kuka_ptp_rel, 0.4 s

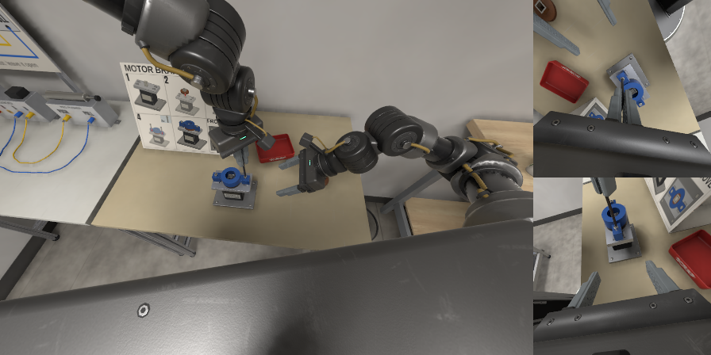R joints 50 46 -56 139 -63 -18 -93, 387 -96 992, 18 71 -68, 97 -25 0, 80. L joints 129 -5 -125 113 -41 22 -125, 419 10 1062, 0 0 -100, -48 88 0, 5. Torso joints 786. Base. Head -8 59. Camera 117 -10 1466, 51 -7 -86, -15 -99 0

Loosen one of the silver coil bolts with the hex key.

R: PTP_REL {A1 0.01, A2 0.03, A3 0.01, A4 0.06, A5 0.00, A6 0.00, A7 0.04}
L: PTP_REL {A1 0.31, A2 -0.24, A3 -0.27, A4 -0.02, A5 0.49, A6 0.15, A7 -7.29}
L: GRIP(0.0)
